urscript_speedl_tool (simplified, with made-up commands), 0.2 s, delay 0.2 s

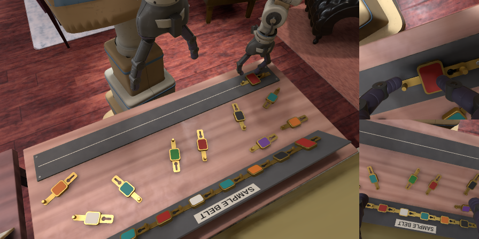R -24 322 313, 0 100 0, 81 0 59, 126, tips 0 -74 146, 0 74 147. L 270 593 565, -1 100 0, 98 1 17, 44, tips 0 30 146, 0 -30 147. Base. Camera 644, 1 86 51, 100 -1 0

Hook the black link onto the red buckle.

right: speedl(in_tool([0.000, 0.000, 0.000, 0.00, 0.00, 0.00]), a=5)
right: rq_move(0)
right: set_thumb([0.000, 0.000, 0.000])
right: set_index([0.000, 0.000, 0.000])
left: speedl(in_tool([0.004, -0.001, 0.006, 0.00, 0.00, -0.12]), a=5)
left: rq_move(167)
left: set_thumb([0.000, 0.000, 0.000])
left: set_index([0.000, 0.000, 0.000])
set_base([0.000, 0.000, 0.00])
